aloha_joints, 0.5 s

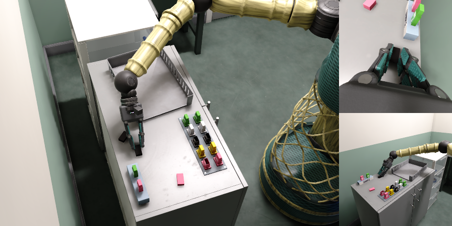R joints 95 55 72 74 -42 -51 -66, 928 -367 33, 31 64 -70, 90 -43 0, 23. Torso joints 535. Base. Camera 1398 350 1264, -41 -47 -78, -77 64 2
[1.652, 0.953, 1.258, 1.287, -0.725, -0.883, -1.151, 0.20, 0.535, 0.000, 0.000, 0.000]

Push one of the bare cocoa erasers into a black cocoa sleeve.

[1.712, 0.958, 1.220, 1.339, -0.794, -0.895, -1.137, 0.13, 0.535, 0.000, 0.000, 0.000]
